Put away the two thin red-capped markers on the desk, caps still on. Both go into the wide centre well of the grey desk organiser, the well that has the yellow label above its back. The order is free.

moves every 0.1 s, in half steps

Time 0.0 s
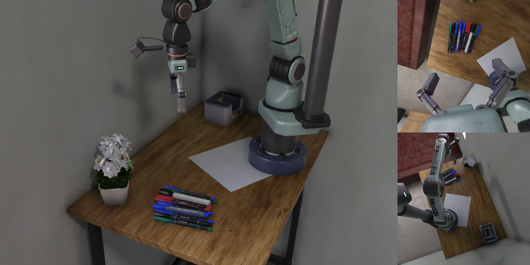C528 R487594462500600500479500598092e538525503

R500500500500500500460
R508512500500502500460
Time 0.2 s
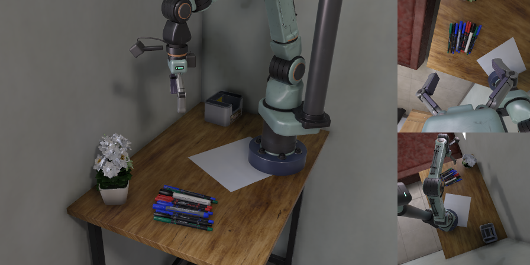C528 R487594462500600500479500598089e538525503

R520530497501504501460
R535556495500512506460
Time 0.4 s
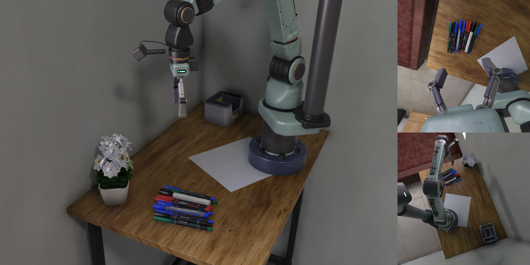C528 R489597462499600500481500598057e538525503

R551578493500524508460
R562596492500534511466
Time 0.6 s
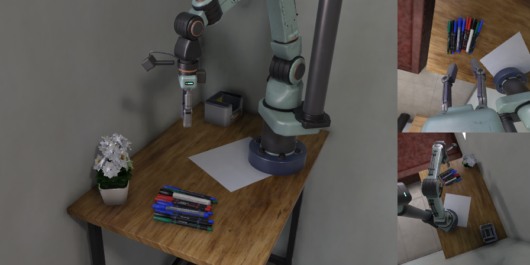C528 R493604461497600500488499599022e539524503

R568604489500540514500
R568608489500540514500
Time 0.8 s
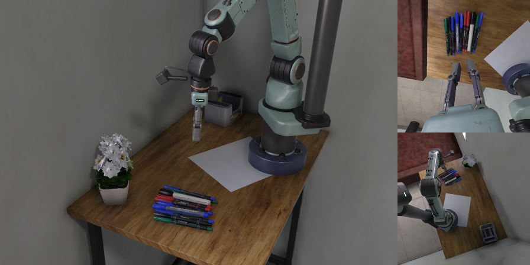C528 R497610461494600501497499600013e540524502

R568608489500542514500
R566608491500540514500
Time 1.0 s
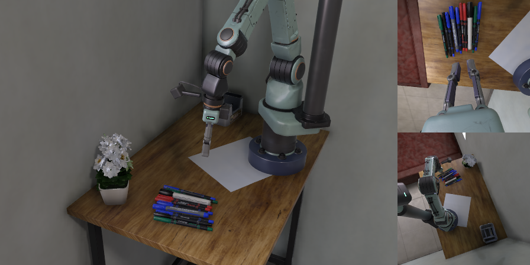C528 R504622459489599503512499599014e540525499

R565606490499538513500
R555594491499530510500
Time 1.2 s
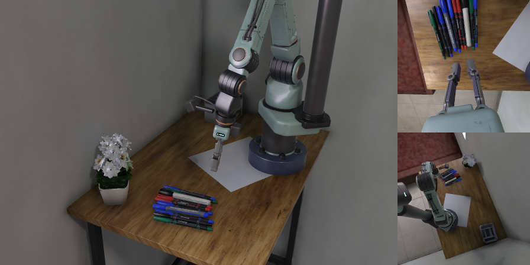C528 R510631459485599504523500597014e538527494

R542576493500520506500
R528550496500510503500
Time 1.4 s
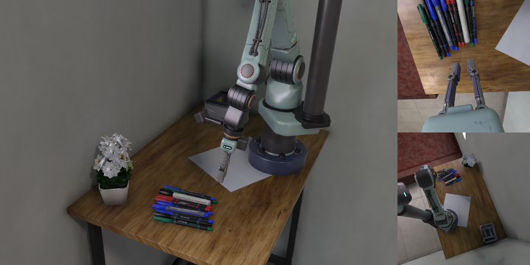C528 R513637458484599505528500596014e537530489

hold
hold
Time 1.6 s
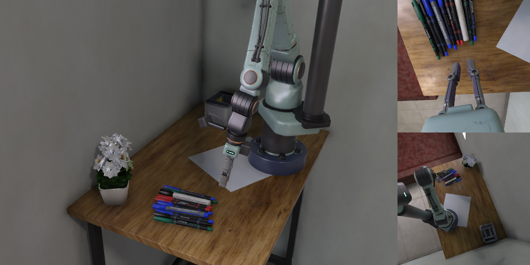C528 R515640458483598505530500596014e536532486

R500502500
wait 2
R500512500
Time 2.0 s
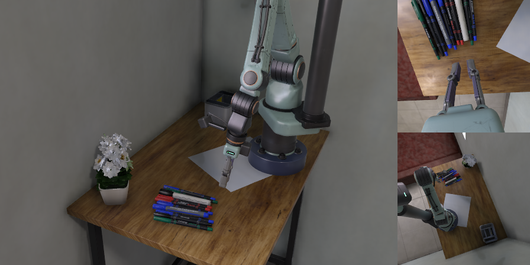C528 R515640458483599505529500596014e536532486

R500530500
R500556500
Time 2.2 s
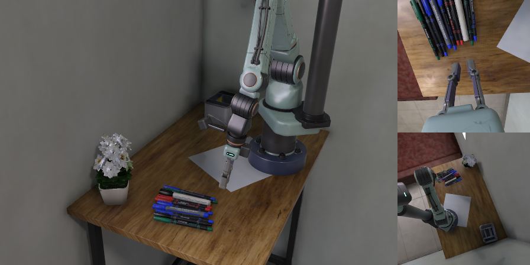C528 R515642458484599505529500596014e535533485

R499578501
R497586500
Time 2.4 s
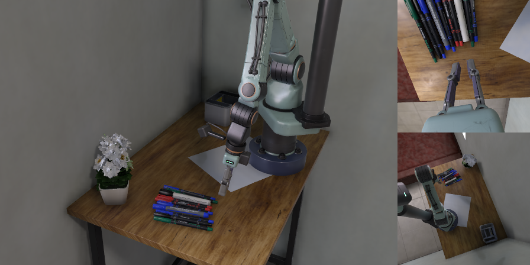C528 R514648458484599505529500596014e533537481

R496582502
R489564503
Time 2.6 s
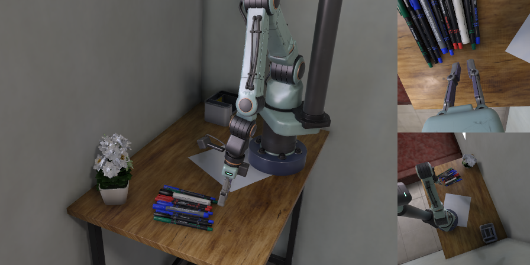C528 R514655458484599505529500596014e529542476

R479540508
R469520509
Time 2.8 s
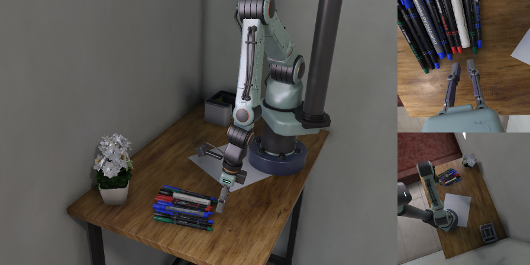C528 R513659458484599505529500596014e527545474

R462508511
R465502511
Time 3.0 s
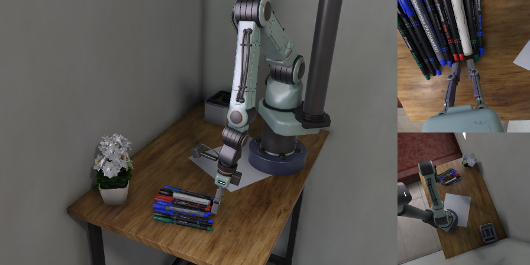C528 R510661459484599505529500596014e525546474

R468500511
R478500506
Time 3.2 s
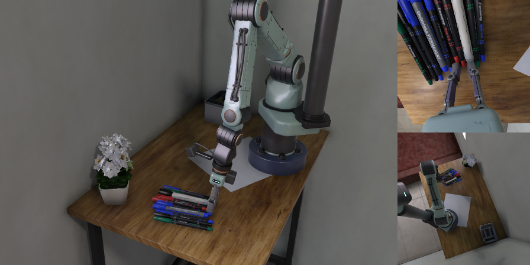C528 R507661460484599505529500596014e524546475

hold
hold
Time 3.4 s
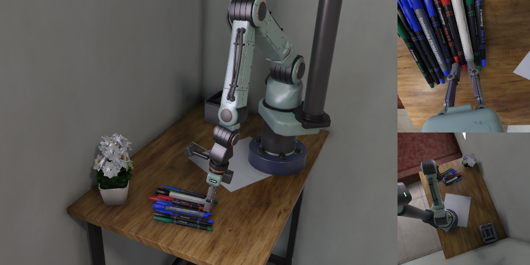C528 R506661461484599505529500596014e523546475

hold
hold
R500500500500500500486
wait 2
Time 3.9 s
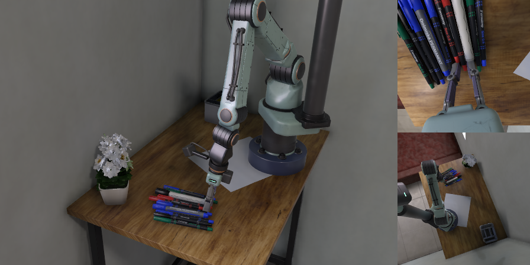C528 R505661461484599505529500596014e523546475

hold
hold
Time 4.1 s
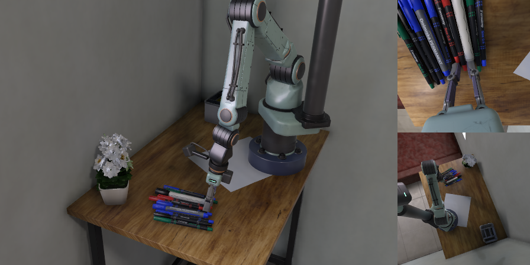C528 R505661461484599505529500596011e523546475

hold
hold
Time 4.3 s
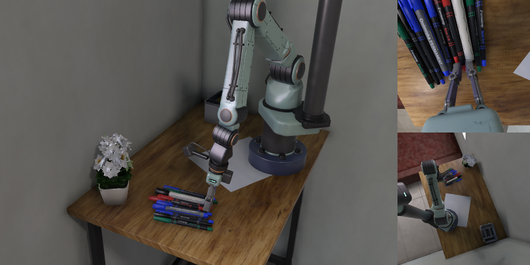C528 R505661461484599505529500596008e523546475

hold
R501498501
R500484503
R500466508
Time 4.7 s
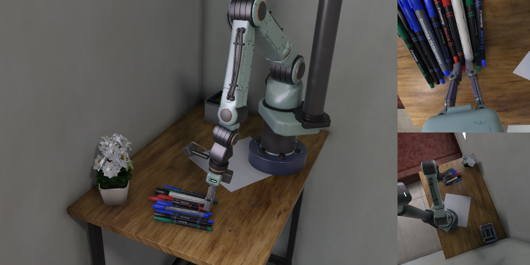C528 R506660461484599505529500596008e523546476

R502438527501498499500
R504420548501494496500
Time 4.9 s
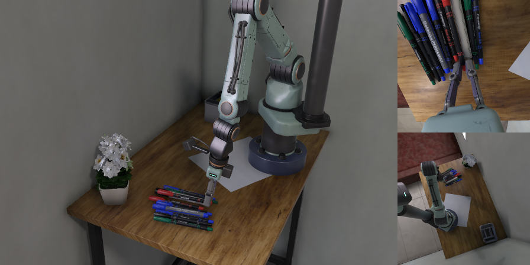C528 R506656462484599505529500596008e525542479

R508410576505488489500
R510412597508480483500
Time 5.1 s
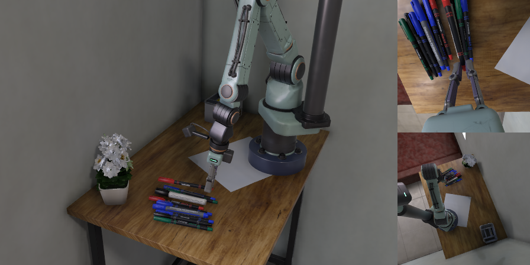C528 R506648468486599505526499596008e528535486

R510422611512472476500
R512432616515466473500
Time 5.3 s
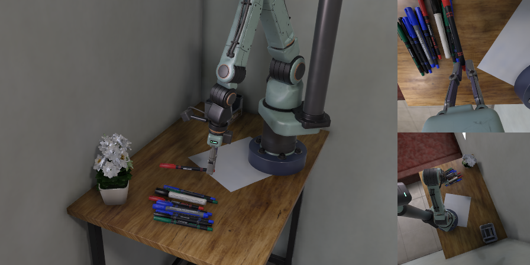C528 R507641477491599507519495598008e532530495

R512440618515464470500
R512446618516464468500
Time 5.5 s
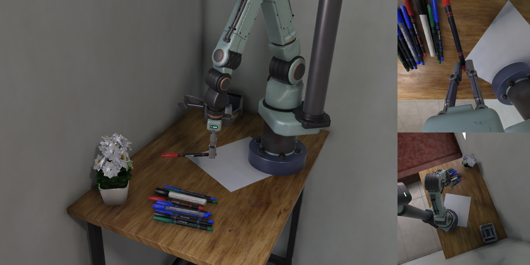C528 R508635487499599511508489599008e535526501

R513450620515464467500
R515454621515464467500
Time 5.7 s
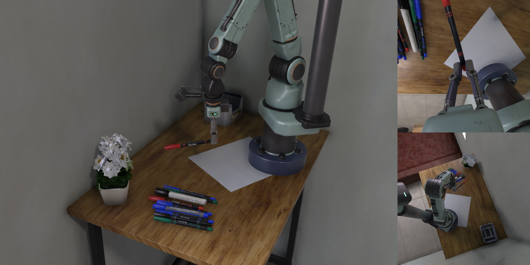C528 R509631497507599516496485599008e537524507

R515456624515464467500
R514458626515464467500
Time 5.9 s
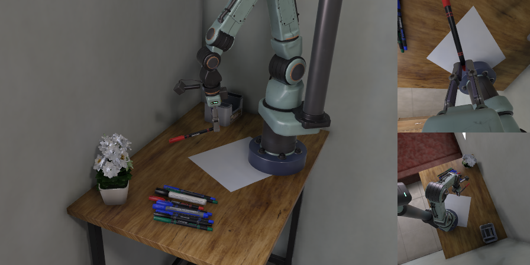C528 R510628505512597519487483598008e540523510

R512460627515462470500
R514462628515462470500
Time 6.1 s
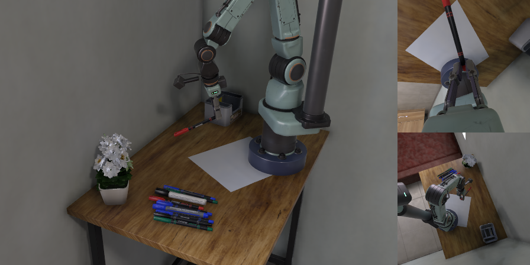C528 R512623518521594526472480594008e541522513

R515464630515462470500
R517466631516462468500
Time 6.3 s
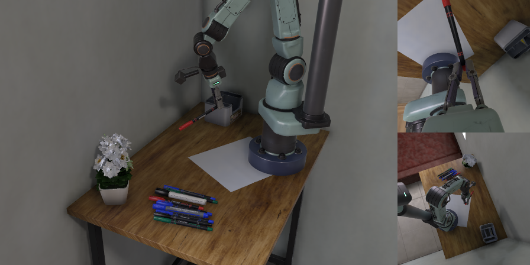C528 R513620529525591532460480589008e542522515

R515466633515462470500
R515468635516460471500
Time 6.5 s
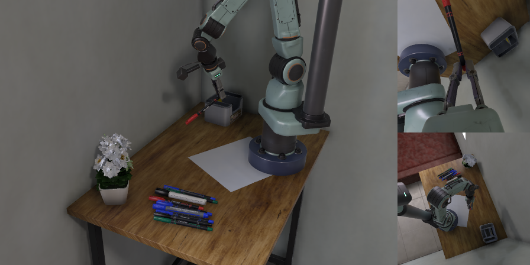C528 R515618541530588538448481584008e541522516

R517468637516460471500
R518470638516460471500
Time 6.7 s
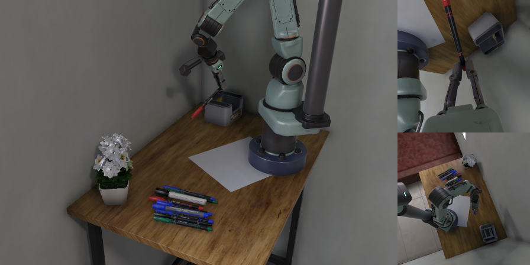C528 R516615552532583545438482576008e540522517

R518472638517460470500
R520474639516460471500
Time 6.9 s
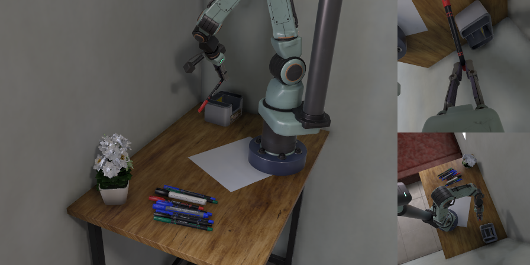C528 R518613564533579552428485568008e538523518

R521478641516460471500
R524482641516462474500
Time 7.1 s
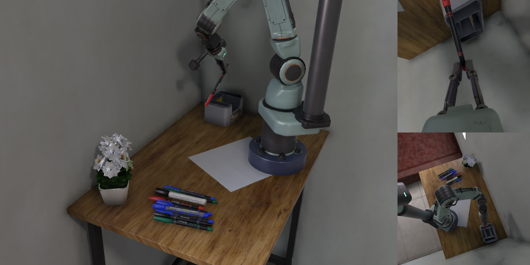C528 R520611575533574559420489559008e535523520

R527488641513468477500e451518523
R528496634512476481500e449522531
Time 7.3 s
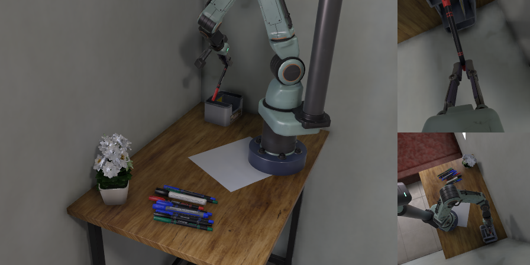C528 R522610587532569565414493550008e531525522

R529506609e450524533
R525516578505492494500
